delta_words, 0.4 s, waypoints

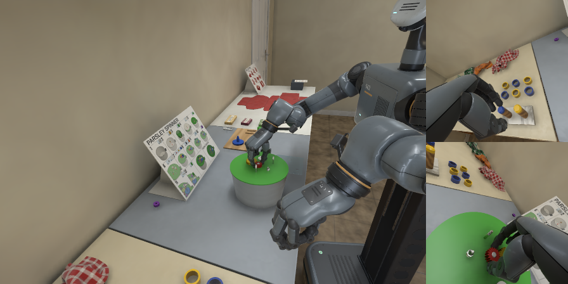R 138 512 767, 1 100 0, -94 1 -34, 12, tips 16 26 124, 25 64 124, 6 45 63, -14 43 56. L 131 373 301, 1 100 1, 99 -1 12, 23, tips 16 -27 124, 25 -67 125, 6 -67 125, -13 -40 66. Base. Camera 662, -4 47 88, 100 7 0

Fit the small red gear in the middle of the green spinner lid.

R down 1 tipaway 0 open 8t500495500i501507500m500499503r500499503 L down 1 near 1t500500500i500500500m500500500r500500499 B500500500
